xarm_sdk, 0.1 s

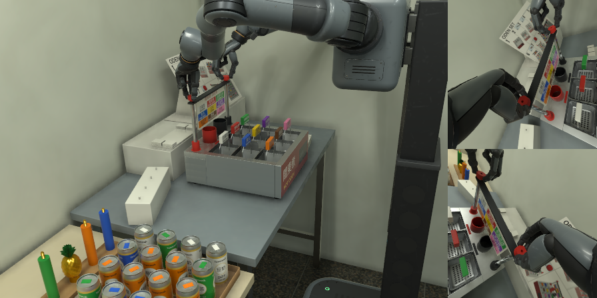R 590 -207 329, -1 0 -100, 85 52 -1, 18, tips 17 30 123, 25 64 124, 6 63 123, -13 42 57. L 596 64 328, -1 1 -100, -74 68 1, 17, tips 17 -31 123, 25 -65 124, 6 -64 123, -14 -42 57. Base. Camera -81 1285 741, 39 -83 -40, -91 -40 -5
right.set_servo_cartesian([590.4, -206.9, 329.4, -179.5, 0.0, 121.6])
right.set_gripper_position(157)
right.move_thumb(17.4, 29.6, 122.8)
right.move_index(25.1, 64.1, 123.7)
right.move_middle(5.6, 63.4, 123.5)
right.move_ring(-13.5, 42.1, 56.9)
left.set_servo_cartesian([596.5, 64.0, 328.3, 179.4, 0.2, -132.6])
left.set_gripper_position(153)
left.move_thumb(16.7, -30.7, 122.8)
left.move_index(25.2, -65.1, 124.3)
left.move_middle(5.6, -64.0, 123.3)
left.move_ring(-13.5, -42.3, 56.8)
base.move(0.0, 0.0, 0.0)

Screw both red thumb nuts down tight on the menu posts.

right.set_servo_cartesian([591.8, -208.6, 328.3, -179.4, 0.5, 108.6])
right.set_gripper_position(28)
right.move_thumb(21.0, 58.6, 110.7)
right.move_index(24.1, 49.5, 118.7)
right.move_middle(5.6, 50.2, 118.0)
right.move_ring(-13.3, 41.7, 57.1)
left.set_servo_cartesian([597.4, 64.5, 329.2, 180.0, 0.1, -147.9])
left.set_gripper_position(26)
left.move_thumb(20.2, -59.7, 110.7)
left.move_index(24.1, -47.8, 118.2)
left.move_middle(5.6, -51.6, 117.8)
left.move_ring(-13.3, -41.5, 57.2)
